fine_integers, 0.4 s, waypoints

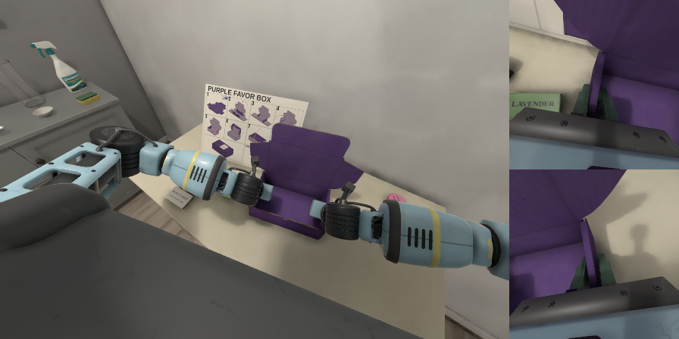R 504 -103 35, 58 1 -81, 0 -100 -1, 19. L 511 128 36, 59 -1 -81, -1 -100 0, 18. Base. Head 20 50. Camera 166 27 572, 60 22 -77, 34 -94 0
50449,-10319,3505,-29846,0,-9628,1863,51054,12773,3575,29799,-209,9727,1821,0,0,0,3507,8716

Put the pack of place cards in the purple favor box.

48892,-10407,9563,-30771,94,-6202,2463,49209,12632,10141,30754,-329,6000,2521,16,-3,-2,3500,8713
